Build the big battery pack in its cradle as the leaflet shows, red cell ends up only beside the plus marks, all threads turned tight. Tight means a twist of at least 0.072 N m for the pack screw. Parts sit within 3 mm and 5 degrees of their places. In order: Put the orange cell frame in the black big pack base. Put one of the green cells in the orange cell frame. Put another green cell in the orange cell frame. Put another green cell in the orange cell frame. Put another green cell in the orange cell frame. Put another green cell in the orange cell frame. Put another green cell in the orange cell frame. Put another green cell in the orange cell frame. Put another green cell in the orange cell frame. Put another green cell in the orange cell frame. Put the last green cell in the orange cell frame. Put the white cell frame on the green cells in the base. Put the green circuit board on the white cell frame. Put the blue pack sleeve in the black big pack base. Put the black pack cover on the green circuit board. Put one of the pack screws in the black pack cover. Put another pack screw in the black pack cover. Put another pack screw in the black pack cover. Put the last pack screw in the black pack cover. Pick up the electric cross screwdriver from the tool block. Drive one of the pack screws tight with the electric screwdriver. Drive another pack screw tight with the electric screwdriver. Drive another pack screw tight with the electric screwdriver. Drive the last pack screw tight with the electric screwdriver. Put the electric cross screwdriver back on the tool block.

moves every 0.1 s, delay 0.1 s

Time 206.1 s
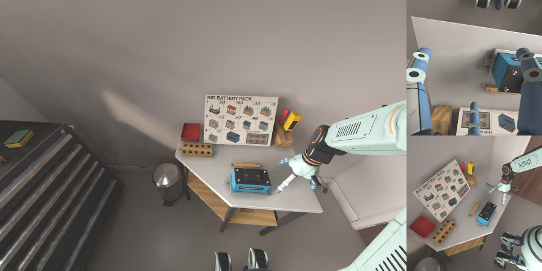C546 R595637318500600500410500544142t500418647i571541647m429541647e566515262

B501463500
B501463500
B501462499
B501463499
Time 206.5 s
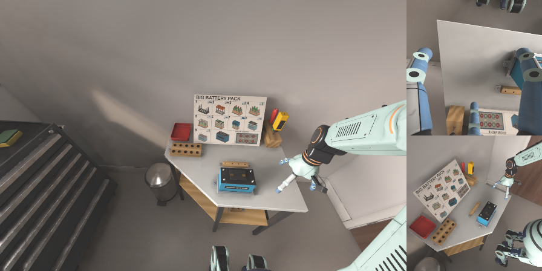C546 R595637318500600500410500544142t500418647i571541647m429541647e566515262

B501463499
B501464500
B500466500
B500468500
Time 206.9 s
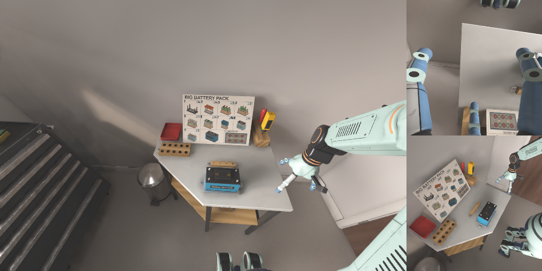C546 R594637318500600500410500544142t500418647i571541647m429541647e566515262

B501470499
B501473499
R500500501 B501476500
B501479500
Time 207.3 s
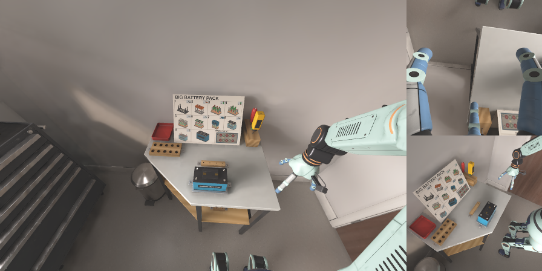C546 R594637318500600500410500544142t500418647i571541647m429541647e565515262

B500483500
B500486500
B500490500
B500494500
